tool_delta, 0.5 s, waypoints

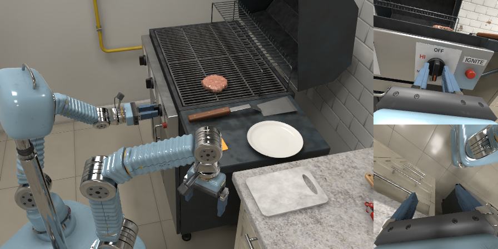R 53 887 716, 0 100 0, -85 0 52, 94. L -135 1013 1304, 97 0 24, 24 1 -97, 34. Camera 1819, 0 64 77, 100 0 0

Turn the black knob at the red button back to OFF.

R500500500 L500500502500500500466
